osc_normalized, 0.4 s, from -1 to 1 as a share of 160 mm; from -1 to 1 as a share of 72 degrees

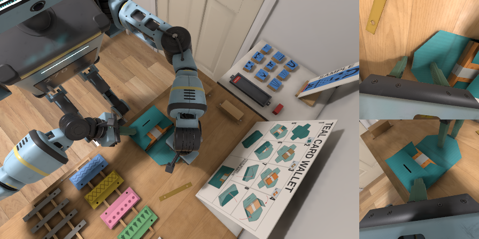R 448 10 827, 37 62 -69, 86 -51 1, 0. L 634 80 797, -5 0 -100, -100 -1 5, 60. Base. Camera 716 -82 1510, -23 35 -91, 72 68 8

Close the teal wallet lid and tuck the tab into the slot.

[0.000, 0.000, 0.000, 0.000, 0.000, 0.000, 0.99, -0.099, 0.005, 0.053, 0.000, -0.001, 0.007, -0.08, 0.000, 0.000, 0.000]
